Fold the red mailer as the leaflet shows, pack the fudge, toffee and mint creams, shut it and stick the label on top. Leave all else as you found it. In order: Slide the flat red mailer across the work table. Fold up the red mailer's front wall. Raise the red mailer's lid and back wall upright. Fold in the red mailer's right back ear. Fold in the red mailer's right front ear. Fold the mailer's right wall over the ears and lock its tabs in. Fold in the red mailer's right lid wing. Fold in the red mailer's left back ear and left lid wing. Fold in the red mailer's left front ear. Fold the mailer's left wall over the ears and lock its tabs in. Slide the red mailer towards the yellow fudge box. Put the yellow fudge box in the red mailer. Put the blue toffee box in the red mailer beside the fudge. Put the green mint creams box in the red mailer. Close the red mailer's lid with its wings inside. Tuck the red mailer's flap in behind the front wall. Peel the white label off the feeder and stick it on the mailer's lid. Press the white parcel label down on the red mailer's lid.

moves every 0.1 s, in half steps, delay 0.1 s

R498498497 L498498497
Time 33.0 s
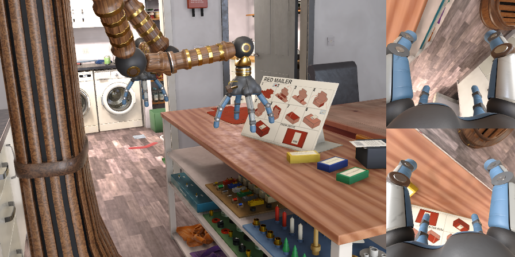C514 R548595636500600500483500599196t500390679i609500679m500609679r391500679e447531610 L436595784500600500517500401195t500610679i610500679m500390679r390500679e475535688

hold
R501498494500502500500
R507496493500504497500 L499498498
R512492489499506496500e510506490
R516490484499508496500e516510484
R521490481501510494500e517512483
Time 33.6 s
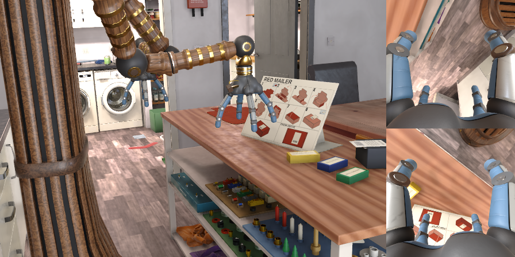C514 R549595635502600500486501599196t500390679i609500679m500609679r391500679e448532609 L436595784500600500517500401195t500610679i610500679m500390679r390500679e475535688

R522488479500512493500e518512480
R524488476499514491500e519516475
R526486474500516490500e519516472
R526488472501516492500e521520468
R525486470500518490500e523520464
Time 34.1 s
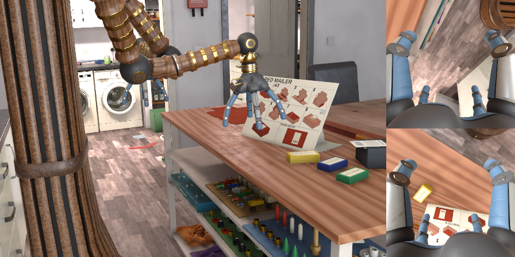C514 R557591629509600498500502600196t500390679i609500679m500609679r391500679e451536602 L436595784500600500517500401195t500610679i610500679m500390679r390500679e475535688

R523488467500520490500e520522459
R519490467500520490500e519522455
R514494468501520492500e516524450
R507498468501520492500e514524446
R500504468503520493500e511526443
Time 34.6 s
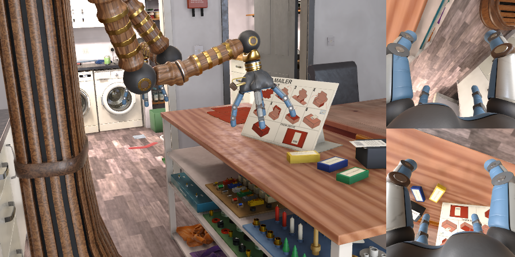C514 R563589621517598495519501598196t500390679i609500679m500609679r391500679e456543590 L436595784500600500517500401195t500610679i610500679m500390679r390500679e475535688

R494506467503522493500e507524441
R489510466503522493500e503522439
R484512467504520495500e502520440
R484512467505520497500e501518443
R487508468505518497500e501514450
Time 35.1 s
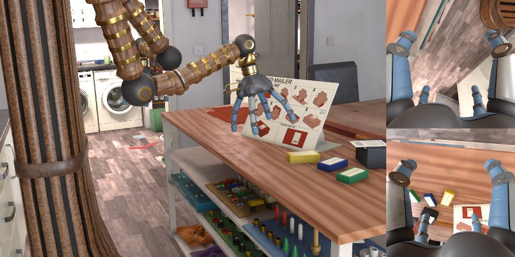C514 R561592612521597493539498592196t500390679i609500679m500609679r391500679e457550572 L436595784500600500517500401195t500610679i610500679m500390679r390500679e475535688

R490506468502516496500e499512457
R493504469504514495500e499508464
R496500471505512497500e500506468
R499498471504512495500e500506473
R502496472504512495500e500504476
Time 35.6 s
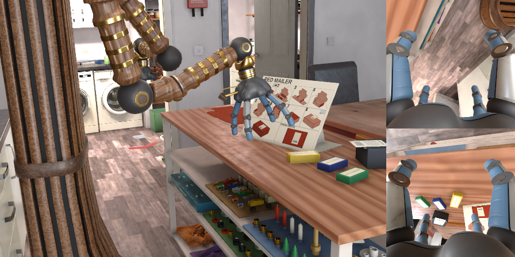C514 R559593605524597493551494586196t500390679i609500679m500609679r391500679e456553560 L436595784500600500517500401195t500610679i610500679m500390679r390500679e475535688

R500496473504512495500e498504477
R500494473504510495500e498504480
R499496474505510497500e495504479
R497496478505510497500e495502482
R493498480505510497500e493502483
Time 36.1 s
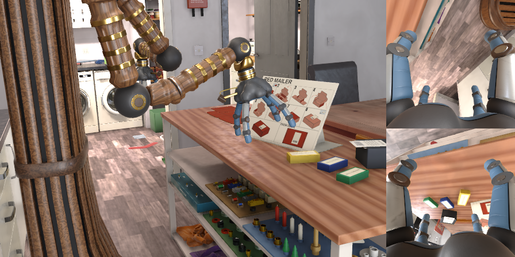C514 R560592598528596494559488580196t500390679i609500679m500609679r391500679e454555552 L436595784500600500517500401195t500610679i610500679m500390679r390500679e475535688

R492500481505510497500e490504482
R491498484505508497500
R490498485506508498500
R488500486506508498500
R488498489506508498500
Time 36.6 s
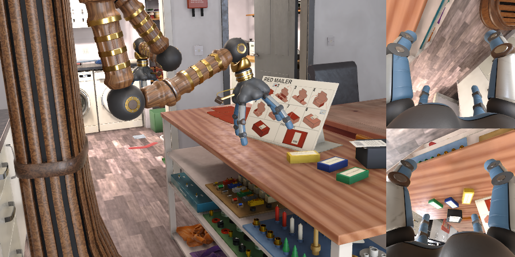C514 R558592594530595496567482572196t500390679i609500679m500609679r391500679e450556548 L436595784500600500517500401195t500610679i610500679m500390679r390500679e475535688

R489498491506508498500
R490500492504508499500
R488500494504506499500
R488498496504506499500
R489498495504506499500
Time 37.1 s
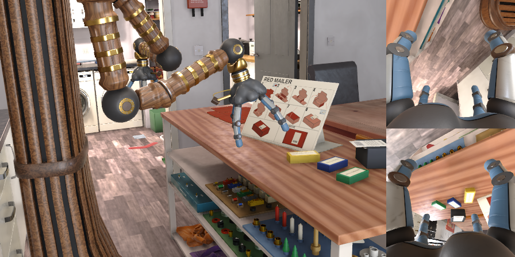C514 R555592593531595498571478567196t500390679i609500679m500609679r391500679e447556545 L436595784500600500517500401195t500610679i610500679m500390679r390500679e475535688

R490498497504504499500
R490498497504504499500
R492498499504504499500
R493500497503504500500
R493500497
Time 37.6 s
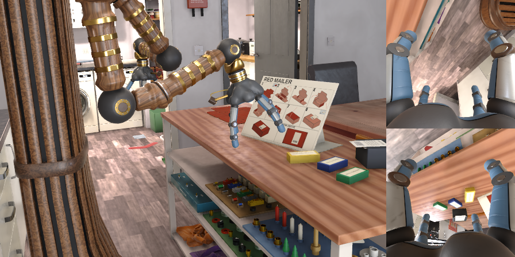C514 R553592593531595501574475563196t500390679i609500679m500609679r391500679e444557544 L436595784500600500517500401195t500610679i610500679m500390679r390500679e475535688

R494498499502502499500
hold
hold
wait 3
R497498495
hold
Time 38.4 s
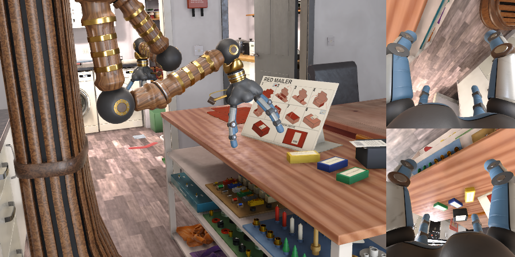C514 R552592593532595501575474561196t500390679i609500679m500609679r391500679e443557543 L436595784500600500517500401195t500610679i610500679m500390679r390500679e475535688

hold
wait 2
L499494498500502500500
L500490503501504502500
L500486507504506502500
L500482510505510504500e488508496
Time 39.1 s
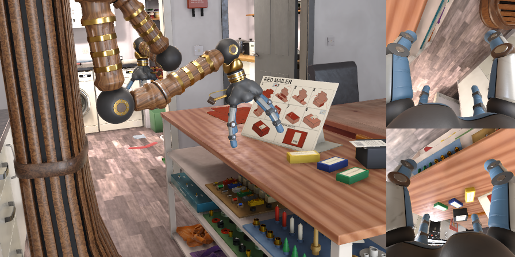C514 R552592593532595501575474561196t500390679i609500679m500609679r391500679e443557543 L436594784499600500515500401195t500610679i610500679m500390679r390500679e475535688

L502478513505514507500e483512497
L504476517505516507500e483512497
L507472517506518508500e483512497
L512468516507522510500e481512494
L516466516507524510500e478514493
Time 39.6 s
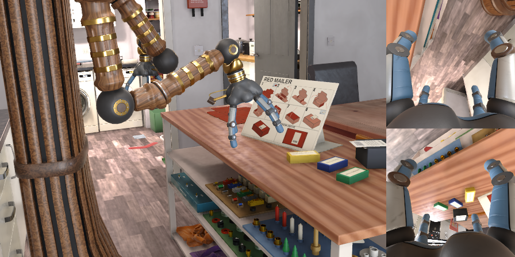C514 R552592593532595501575474561196t500390679i609500679m500609679r391500679e443557543 L437589789494600505502505400195t500610679i610500679m500390679r390500679e471538688

L519464516507528510500e475516493
L523464515508530511500e473516492
L530464511506532513500e471516491
L535466505506534513500e470518489
L539470500505536514500e466520487
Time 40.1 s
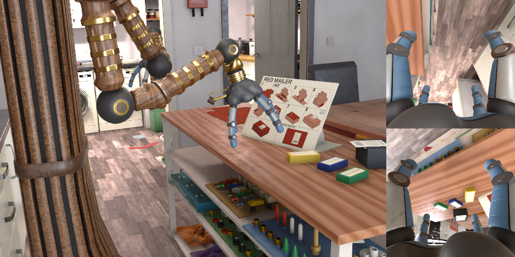C514 R552592593532595501575474561196t500390679i609500679m500609679r391500679e443556543 L444579794485598514474510404195t500610679i610500679m500390679r390500679e464542686

L545474495506538515500e466518487
L554478489505538514500e465518485
L571482479504540509500e465516485
L591486470502544503500e466516483
L608492458502546499500e468514483
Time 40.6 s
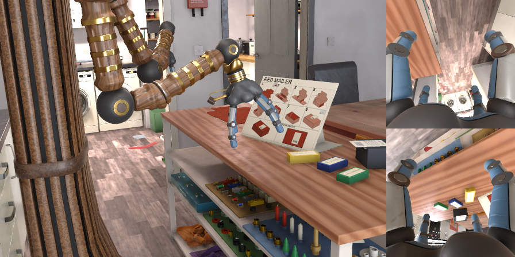C514 R552592593532595501575474561196t500390679i609500679m500609679r391500679e443557543 L456573793479595524443508418195t500610679i610500679m500390679r390500679e454548681

L611500446500546497500e469514480
L611506432498546497500e469514480
L606510418495546496500e467512481
L600516405492546496500e466512480
L593522396490546497500e468510479
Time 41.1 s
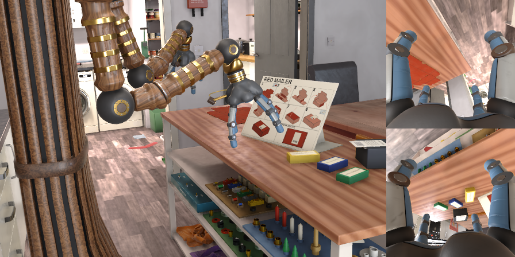C514 R552592593532595501575474561196t500390679i609500679m500609679r391500679e443557543 L489574777492595531412507454195t500610679i610500679m500390679r390500679e445552675

L584524387490546497500e469510477
L574526379489544498500e469510477
L563528375486542498500e471508479
L552526373484540499500e471506479
L542526372484538499500
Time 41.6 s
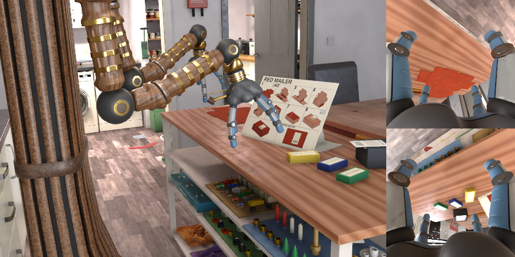C514 R552592593532595501575474561196t500390679i609500679m500609679r391500679e443557543 L512581745504597523400505494195t500610679i610500679m500390679r390500679e435555669

L533524377486536500500
L524522381486532500500
L517518388487530499500
L509516398487526499500
L505514411487522499500
